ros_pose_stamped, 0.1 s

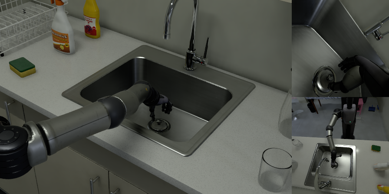R 722 -146 798, 9 -1 -100, 99 -12 9, 50, tips 13 8 105, 17 71 105, 3 70 105, -10 70 102. Camera -307 -808 1716, 67 47 -57, 59 -81 3
pose: {position: {x: 0.7218, y: -0.1461, z: 0.7984}, orientation: {x: 0.748, y: 0.662, z: 0.030, w: 0.034}}
gripper: {position: 0.0496}
thumb: {thumb_x: 0.0126, thumb_y: 0.0083, thumb_z: 0.1048}
index: {index_x: 0.0172, index_y: 0.0709, index_z: 0.1051}
middle: {middle_x: 0.0027, middle_y: 0.0702, middle_z: 0.1051}
ring: {ring_x: -0.0105, ring_y: 0.0703, ring_z: 0.1024}

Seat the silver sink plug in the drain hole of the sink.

pose: {position: {x: 0.7075, y: -0.1466, z: 0.8563}, orientation: {x: 0.747, y: 0.663, z: 0.029, w: 0.033}}
gripper: {position: 0.0505}
thumb: {thumb_x: 0.0127, thumb_y: 0.0077, thumb_z: 0.1047}
index: {index_x: 0.0172, index_y: 0.0712, index_z: 0.1051}
middle: {middle_x: 0.0028, middle_y: 0.0706, middle_z: 0.1051}
ring: {ring_x: -0.0104, ring_y: 0.0711, ring_z: 0.1024}
